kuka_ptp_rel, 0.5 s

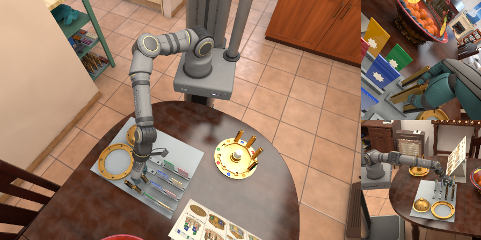R joints 50 67 58 83 -95 38 58, 628 -119 120, 0 0 -100, 96 -28 0, 13, tips 13 21 104, 13 58 105, 6 37 62. Torso joints 581. Base. Camera 776 93 918, -48 -13 -87, -22 97 -2

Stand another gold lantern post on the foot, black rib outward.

GRIP(2.1)
SET_thumb({thumb_x 0.1, thumb_y 6.7, thumb_z 0.0})
SET_index({index_x 1.2, index_y -6.2, index_z 0.1})
